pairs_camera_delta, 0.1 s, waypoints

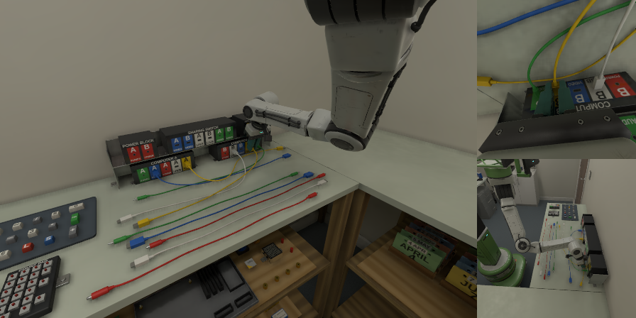R 59 -54 953, -18 66 73, -86 25 -44, 14. Base. Camera 419, -3 -89 -45

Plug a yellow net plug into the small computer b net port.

position x=-3 y=-3 z=+6 rotation rx=+0.3 ry=+0.0 rz=+0.1 grip=-14 | base forward=+0 left=+0 turn_left=+0.0
